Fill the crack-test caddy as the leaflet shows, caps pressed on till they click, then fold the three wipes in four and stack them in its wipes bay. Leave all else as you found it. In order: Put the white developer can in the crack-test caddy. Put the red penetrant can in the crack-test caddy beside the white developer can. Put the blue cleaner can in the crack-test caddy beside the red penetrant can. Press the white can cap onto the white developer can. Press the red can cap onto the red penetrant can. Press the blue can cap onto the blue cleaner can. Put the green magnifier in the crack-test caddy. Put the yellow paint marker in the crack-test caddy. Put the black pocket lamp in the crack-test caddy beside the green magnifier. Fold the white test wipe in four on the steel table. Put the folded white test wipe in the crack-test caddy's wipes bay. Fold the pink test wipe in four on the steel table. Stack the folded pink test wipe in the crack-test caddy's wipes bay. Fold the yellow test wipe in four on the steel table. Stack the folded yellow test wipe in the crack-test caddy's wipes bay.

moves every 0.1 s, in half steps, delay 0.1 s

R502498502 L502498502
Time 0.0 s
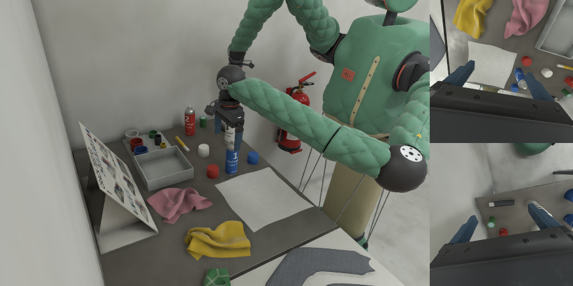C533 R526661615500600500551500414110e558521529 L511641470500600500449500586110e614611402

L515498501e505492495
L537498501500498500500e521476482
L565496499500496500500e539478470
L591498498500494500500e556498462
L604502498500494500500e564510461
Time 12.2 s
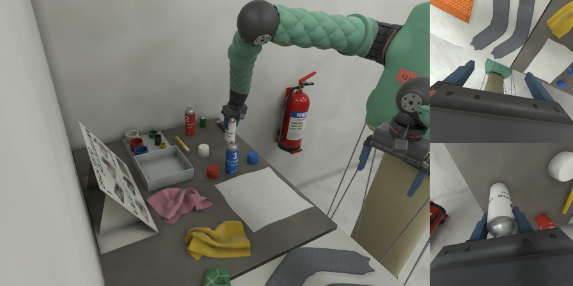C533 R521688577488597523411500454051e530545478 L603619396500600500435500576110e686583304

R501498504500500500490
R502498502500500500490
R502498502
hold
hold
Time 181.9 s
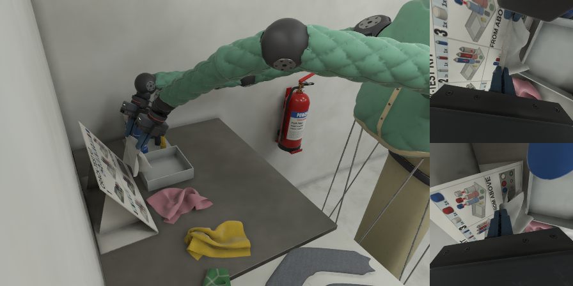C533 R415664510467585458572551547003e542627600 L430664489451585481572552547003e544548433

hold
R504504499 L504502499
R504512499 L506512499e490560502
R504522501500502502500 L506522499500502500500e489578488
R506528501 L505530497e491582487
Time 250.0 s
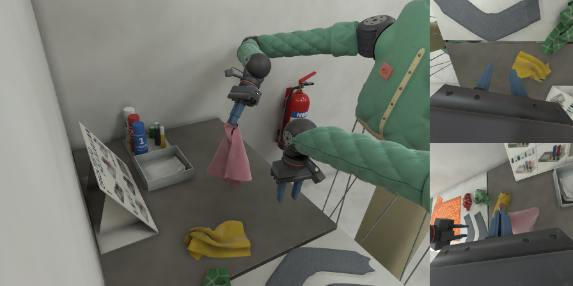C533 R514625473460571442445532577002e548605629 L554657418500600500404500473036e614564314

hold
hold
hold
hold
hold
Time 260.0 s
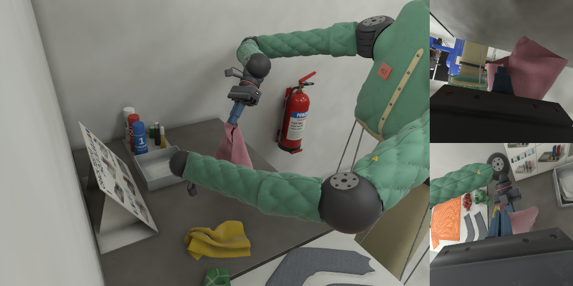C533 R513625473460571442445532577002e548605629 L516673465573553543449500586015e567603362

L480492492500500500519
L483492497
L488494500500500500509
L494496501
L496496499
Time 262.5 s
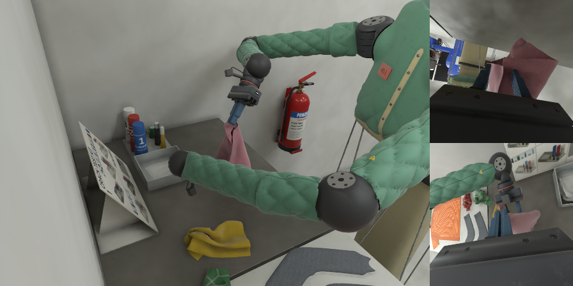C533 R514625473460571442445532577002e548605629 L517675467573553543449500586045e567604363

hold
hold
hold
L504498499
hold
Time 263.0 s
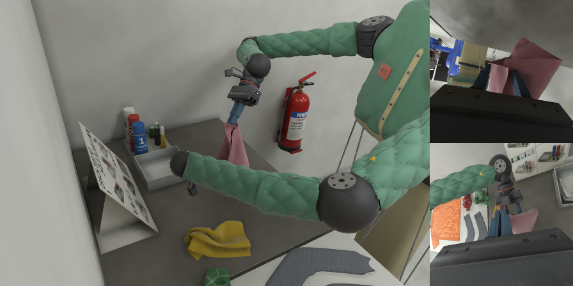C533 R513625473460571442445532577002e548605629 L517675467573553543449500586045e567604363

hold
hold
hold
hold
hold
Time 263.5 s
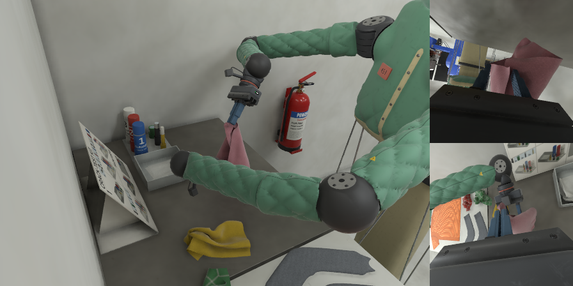C533 R513625473460571442445532577002e548605629 L517675467573553543449500586045e567604363

hold
hold
hold
hold
hold
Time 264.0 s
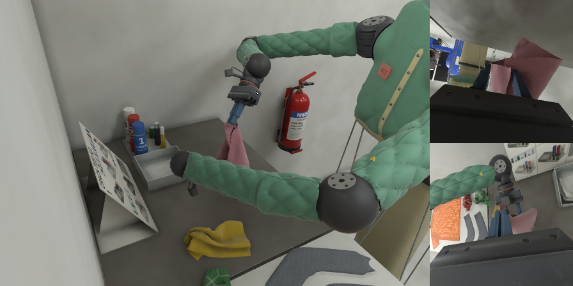C533 R513625473460571442445532577002e548605629 L517675467573553543449500586045e567604363

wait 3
L502496498500500500460
L502496498500500500460
L502498500500500500460
L504498499500500500470
hold
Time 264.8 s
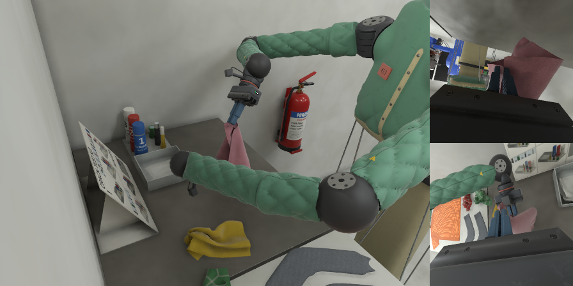C533 R513625473460571442445532577002e548605629 L517675467573553543449501586002e567604363

hold
hold
hold
hold
hold
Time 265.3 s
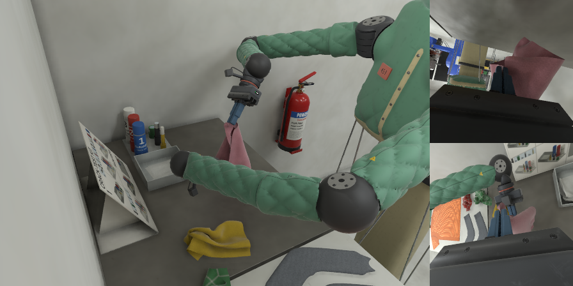C533 R513625473460571442445532577002e548605629 L517675467573553543449501586002e567604363

hold
hold
hold
hold
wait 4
R502496502502504498500 L505492493499494504500
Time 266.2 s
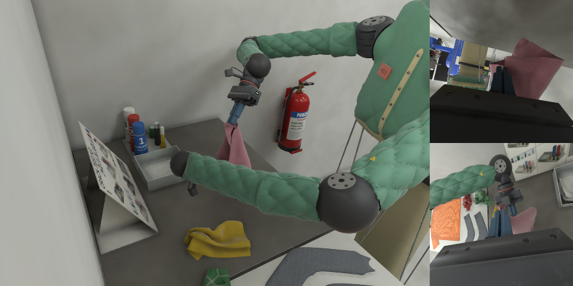C533 R513625473460571442445532577002e548605629 L517675467573553543449501586002e567604363

R501496504503510493500 L507486486493488507500
R499496506504516489500 L509478476490480512500
R496496511506522487500 L512474469487474515500
R496496513507524484500 L514472467485472515500
R496496513507524484500 L512470469485472515500
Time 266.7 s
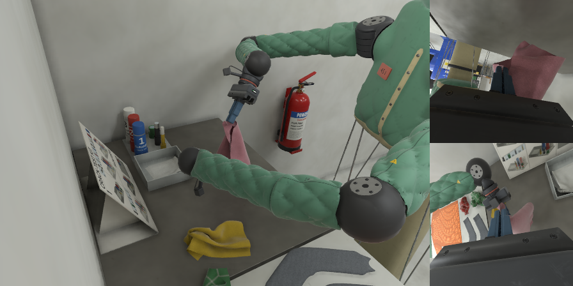C533 R512625476459577450461534585002e546604626 L519671461559565549435502576002e575597350

R494496513505524485500 L512470469485472515500e530456453
R493496514506524487500 L510470469485472515500
R493498516506524487500 L511470473485472515500
R495498515507524484500 L511470475485472515500
R495500515505524485500 L510470478482470514500
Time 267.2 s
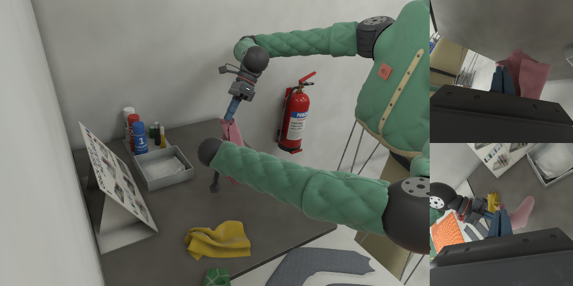C533 R510625480461584463485533593002e543602623 L522663454536578551417501556002e585584336

R495500515505524485500 L510470480482472512500
R495502515503526485500 L511470484479472508500
R495500515503526485500 L511472486479472506500
R495502517503526485500 L510470488478472504500e498450498
R495504517503526485500 L510470490478472504500e496446503
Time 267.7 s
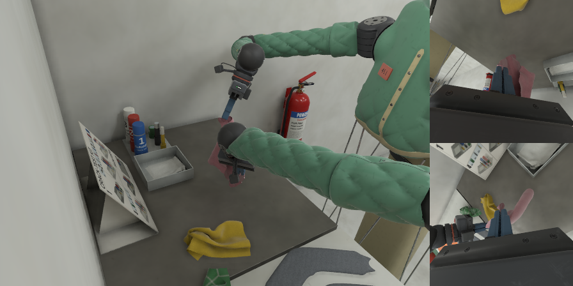C533 R508626484466590475511531595002e542602620 L524657449517589542406503533002e590570331

R495504515501526485500 L511468492476472505500
R495504515501526485500 L511470494476472505500
R495504515501526485500 L511470494476472505500
R494506513504524487500 L509472494478472504500
R496506513504524487500 L509472494478472504500
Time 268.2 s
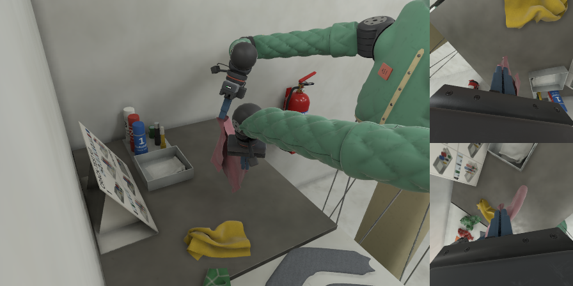C533 R506628487473595483536526589002e541603618 L526650447505596526400503507002e589556332

R496504513501526485500 L507472496478472504500
R495506515503528485500 L510472498478472502500
R495508515503528485500 L510472500477472498500e472458534
R495510515505530485500 L510470500477472496500e469460539
R495510515505530485500 L509472502478472494500e467466541
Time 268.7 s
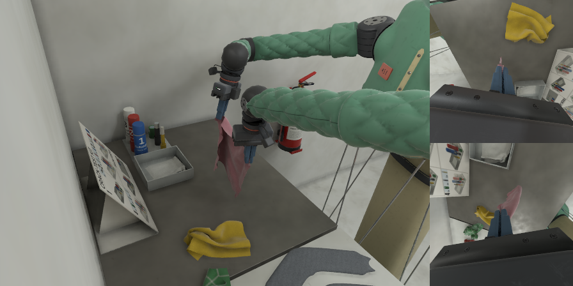C533 R504631491483598491561517578002e540604616 L528643447500600507402501481002e585544338

R496510511505530485500 L509474504480472494500e468470543
R498510511505530485500 L507476505480472494500e466472545
R498510511505532485500 L507476505480472494500e467474547
R496510511506530487500e493504487 L507476505480472494500
R498508509504524489500e494498491 L505480505483476495500
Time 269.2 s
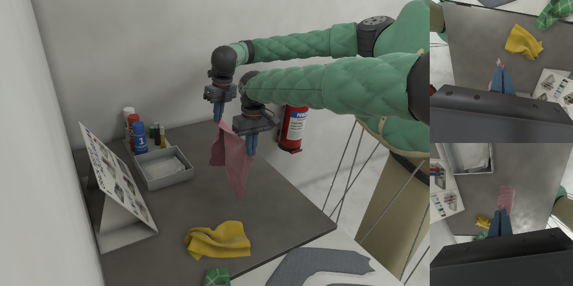C533 R502635494496600499581504558002e539606613 L529637448506599490410501456002e579535349

R499502506502518491500e492486491 L505484505487482496500
R502500502501510496500
hold
R504498497
hold
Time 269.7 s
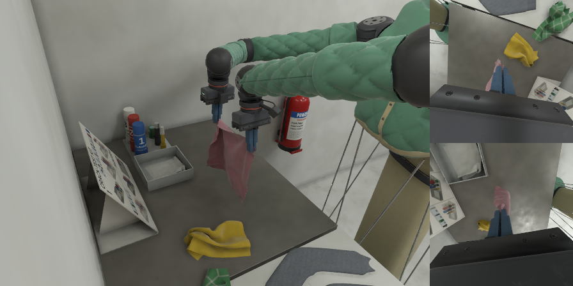C533 R502635495500600500586500551002e539603614 L529635449509598485414500449002e576532352

hold
hold
hold
R504496497
hold
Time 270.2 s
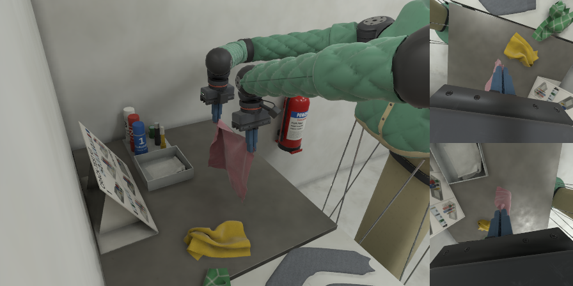C533 R502635495500600500586500551002e539604614 L529635449509598485414500450002e576532352

hold
hold
hold
hold
hold
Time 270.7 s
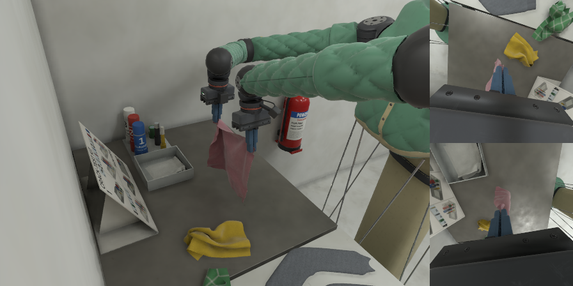C533 R502635495500600500586500551002e538604613 L529635448509598485414500450002e576532352

hold
hold
hold
R496508503500504500500 L498508498
R487522507500508500500 L492522500
R480538512500514500500 L484538503
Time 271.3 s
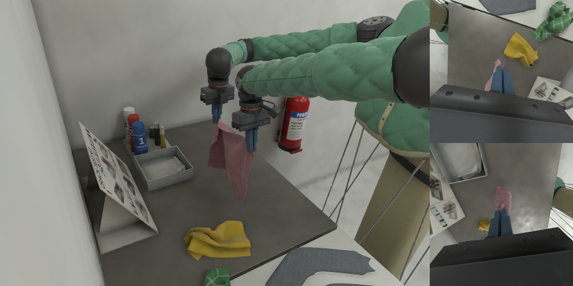C533 R501637495500600500587500550002e539605614 L529637448509598485414500450002e575533353

R476548515500518500500 L483548507
R488554521498516502500 L494554511500498502500
R505552524499510504500 L509554515499498504500
R523548522497506505500 L526550517497500507500
R537544521495502507500 L537544521495500507500e475522527
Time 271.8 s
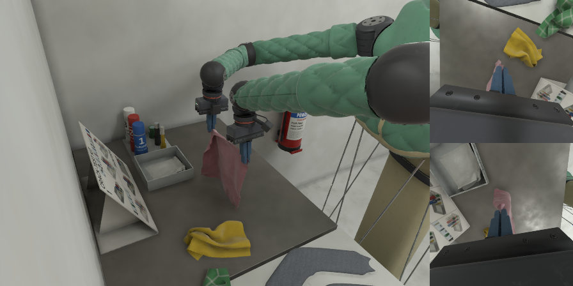C533 R498651500498600499592502539002e544611619 L527651451508598484414498449002e570541357

R541540522495500507500 L543540522495500507500e475516529
R546540526497500507500 L545540524497500507500
R546540526497500507500 L548540525497500507500
R550542525497500507500 L550542525495500507500
R552540526495500507500 L554542528495500507500
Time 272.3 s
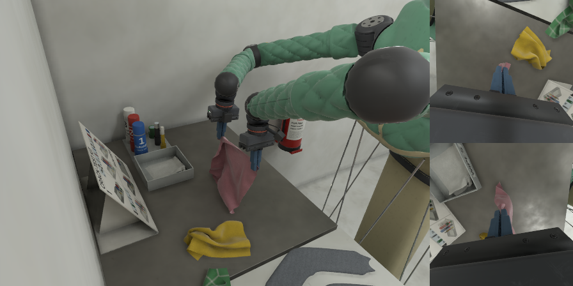C533 R509662507492600496592509538002e553616630 L538662458502598480414491449002e564545364

R552538528495500507500 L552538528497500507500
R557540530495500507500 L555540530497500507500
R555538530497500507500e536506538 L554538528497500507500e472528544
R555536530497500505500 L554536528497500507500
R552532526 L552534528497500505500
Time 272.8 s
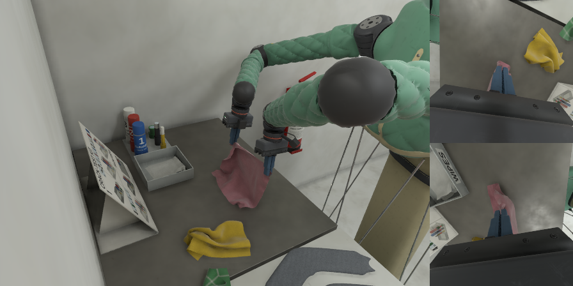C533 R523673515486599492591516538002e565618642 L552673466496597477415484450002e557551374

R552532526 L552534526
R550532527 L552534526
R550532527 L550532527
R552532526 L552530528
R552530528 L552530526e483538536
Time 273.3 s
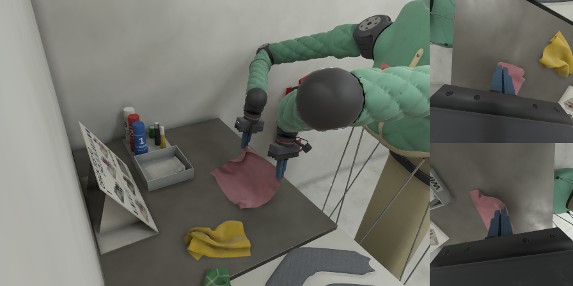C533 R536682523486599491591517538002e574619650 L565682474495597476415483450002e552562384

R550528527 L550530525e483536540
R541522522 L541524522
R529516515 L530516517
R518510507 L517510505
hold
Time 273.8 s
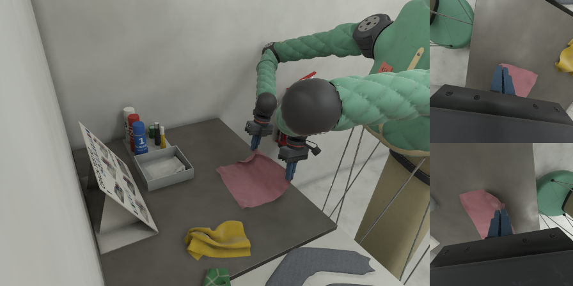C533 R546689529486599491591517538002e580619655 L575689480495597476415483450002e549569391

hold
hold
R502496500500500502500
R502496500500500500500 L502496500
R498494502499502494500 L494494499504504497500
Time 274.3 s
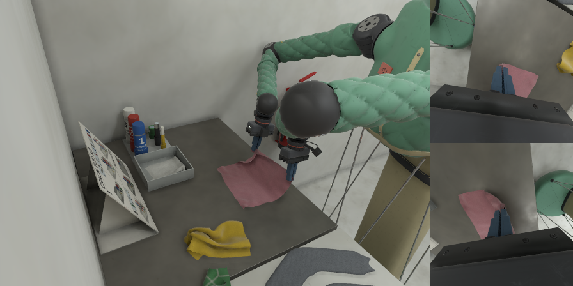C533 R546689529485599491591517538002e580618655 L575689480495597476415483450002e549569391

R493492504498504488500 L481492498506508491500
R489490504496506480500 L466490494507514484500
R481488506495508474500 L458488492510518480500
R472492503497506474500 L453492489512516477500
R467498496501504475500 L452500485512510477500
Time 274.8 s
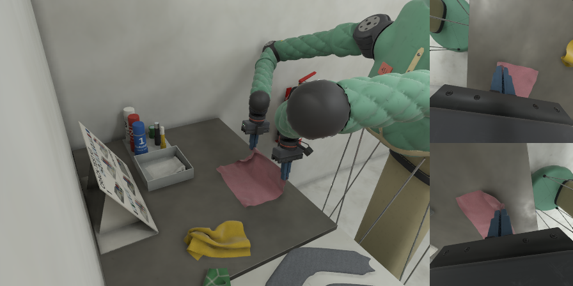C533 R542688530501599488594503533002e579616655 L567687479504598482409497459002e553566382

R458504486504502477500 L452508483511504475500
R455510480506502480500 L453512481511500475500e514526467
R455516480509500482500 L455518478509500476500e513530471
R460520483509500482500e453520448 L459520480510500478500e510538480
R464520485509500482500 L466522482510500480500
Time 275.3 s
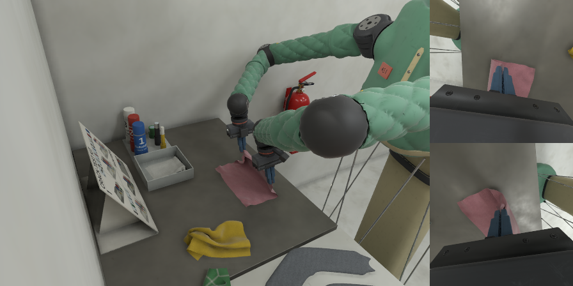C533 R531691527520598493593483531002e568621644 L554691474526596491410521463002e557572373

R466518484507500484500 L467520486508500480500
R470524483507500484500 L469524486508500480500
R471524485507500486500 L471524485508500480500
R475518489506500489500 L477518486507500484500
R482512491504500491500 L484512489506500489500
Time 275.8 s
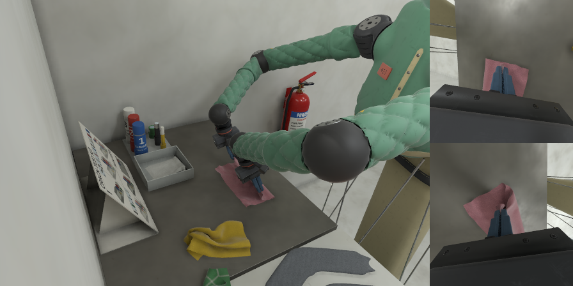C533 R522698523534594499590468530002e561625633 L545697471543590499415540465002e559582370

R491504496 L493506495
hold
L504496499
hold
hold
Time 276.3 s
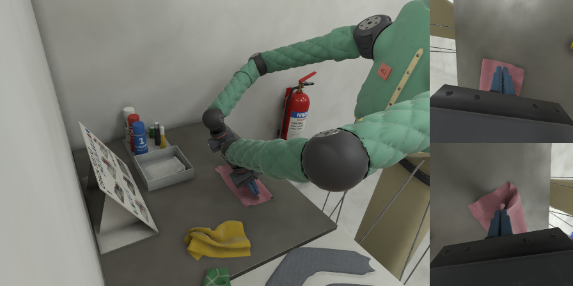C533 R520699522537593500589465529002e560626632 L543699470546589500417543466002e559584370

L502498498500500498500
hold
R500498498 L502498498
R493502497502498498500 L500502498504498497500
R485506497503494493500 L496506499505494495500
